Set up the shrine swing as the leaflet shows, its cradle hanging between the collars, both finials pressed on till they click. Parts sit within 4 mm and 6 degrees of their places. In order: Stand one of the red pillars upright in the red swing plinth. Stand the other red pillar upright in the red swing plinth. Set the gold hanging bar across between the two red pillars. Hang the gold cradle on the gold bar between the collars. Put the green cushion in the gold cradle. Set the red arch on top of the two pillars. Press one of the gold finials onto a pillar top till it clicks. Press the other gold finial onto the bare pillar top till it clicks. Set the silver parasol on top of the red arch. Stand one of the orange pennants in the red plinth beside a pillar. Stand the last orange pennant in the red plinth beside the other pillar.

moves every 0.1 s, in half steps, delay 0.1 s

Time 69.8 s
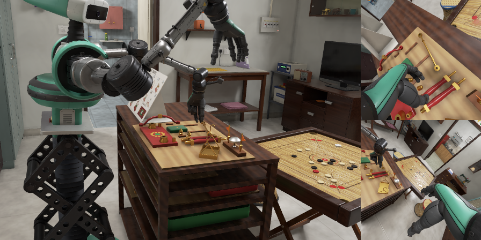C517 R538534521502600503564496577096t515488623i521606624m504606625r487607622l472604602e467540467 L528618635511592462525461412037t515479624i524427626m506428625r490460566l478461560e450541653

R510574500502462498500 L500544504498488500500t500497500
R510570500502464498500 L502524502498494500500i500503499
R510562500502468498500 Lt501489498i499506499m500505499r500500498l501499498
R508550500502474498500 Lt500499500i500501500m500501500r501500500l501500500
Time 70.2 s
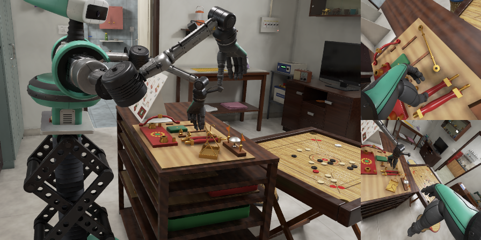C517 R540549521502600505541494591096t515488623i521606624m504606625r487607622l472604602e465543465 L528625635513591461531459414028t515475624i524432625m506431625r490460566l478461559e450545651

R504534500502482498500 Li500498500r500500501
R502518500500490498500 Lr500500501l500500501
R500508500500496500500 L498500500
hold
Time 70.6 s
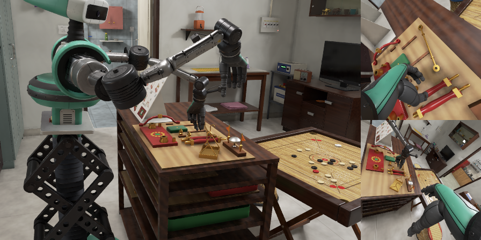C517 R541554521503600506532493594096t515488623i521606624m504606625r487607622l472604602e465544465 L528624635513591462530459414030t515476624i524431625m506431625r490460566l479461560e450545651

hold
hold
L502504496
L502510494
L502520490500500498500
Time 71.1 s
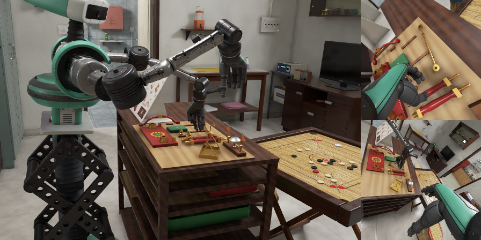C517 R541554521503600506532493594096t515488623i521606624m504606625r487607622l472604602e465544465 L528626634513591462530459414030t515476624i524430625m506431625r490460566l479461560e451546650

L504526486498498498500
L504532482
L506530482
L504526486500500498500
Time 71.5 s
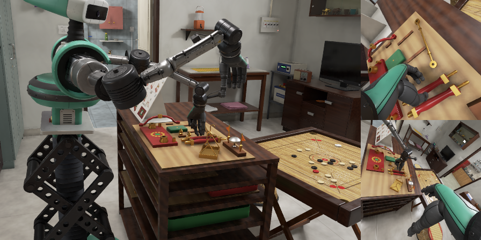C517 R541554521503600506532493594096t515488623i521606624m504606625r487607622l472604602e465544465 L529632631514591461531458414030t515476624i524430625m506431625r490460566l479461560e452551646

L502518490
L500512496
L500508496
Li500499501m501499500
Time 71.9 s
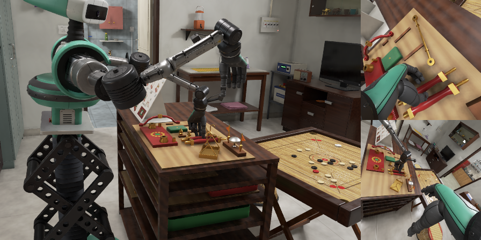C517 R541554521503600506532493594096t515488623i521606624m504606625r487607622l472604602e465544466 L530634630515591461531459414029t515476624i523432624m506432625r490460566l479461560e452553645

hold
Lt500494500i500502501m500504500
Li501502501
Li501503501
Lt500501500i501503501m500504501
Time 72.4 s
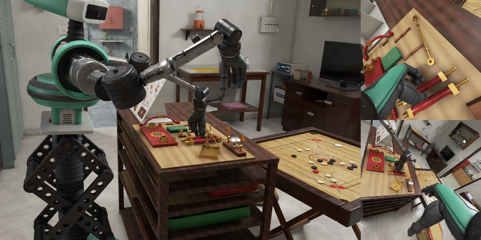C517 R541554521503600506532493594096t515488623i521606624m504606625r487607622l472604602e465544465 L530635630515591461531459414021t515472625i523436625m506435625r490460566l479461560e452553644

Lt500501500i500504501m500504501
Li500499500m500505500
Lm500506500
Lt500498500i500499500m500501500
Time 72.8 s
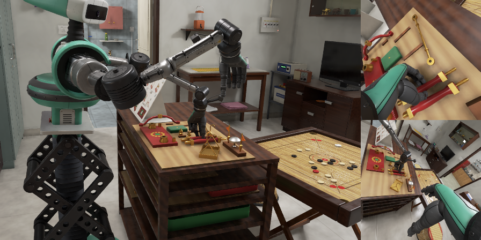C517 R541554521503600506532493594096t515488623i521606624m504606625r487607622l472604602e465544465 L530635630515591461531458414019t515473625i524440625m506440626r490460566l479461560e452553644

L500502500t501491498i500504499m500503498r500500499l500500499
L500502500t501484496i499508499m500504497r500500497l501500497
Lt502480494i499509498m500508496
Lr500500497l501499497
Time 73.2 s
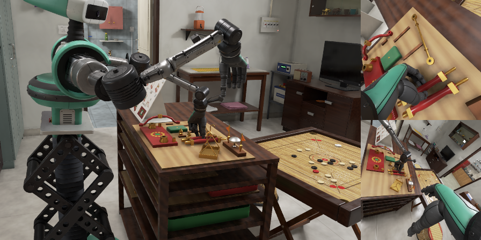C517 R541554521503600506532493594096t515488623i521606624m504606625r487607622l472604602e465544465 L530635630515591461530458414016t515472624i524442625m506441625r490460564l479461558e452553644

Lr500500497l501499497
hold
Lr500500497l500500498
Li498508497r500499497l500500498
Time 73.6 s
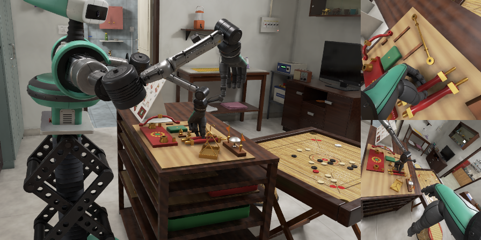C517 R541554521503600506532493594096t515488623i521606624m504606625r487607622l472604602e465544465 L530635630515591461531458414015t515472624i524442625m507441625r490460561l479460555e452553644

hold
L500500502r500499497l500499498
L500496500
L500488500
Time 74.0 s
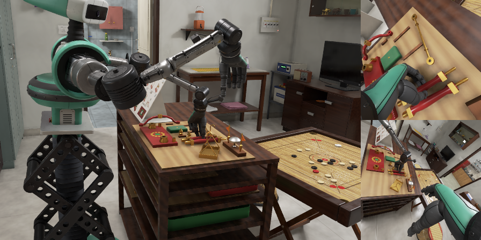C517 R541554521503600506532493594096t515488623i521606624m504606625r487607622l472604602e465544465 L530635630515591461531458414015t515472624i523442625m507441625r490459558l479459552e452553644

L500478500r500499499l500499499
L500474502
L498472500
L498478500r499499499
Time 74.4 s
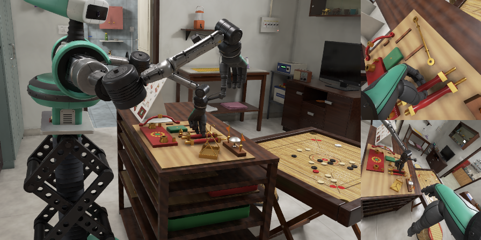C517 R541554521503600506532493594096t515488623i521606624m504606625r487607622l472604602e465544466 L530631630515591461531458414015t515471624i523442625m507441625r490458556l478458551e452550646

L500484500
L500490502
hold
hold
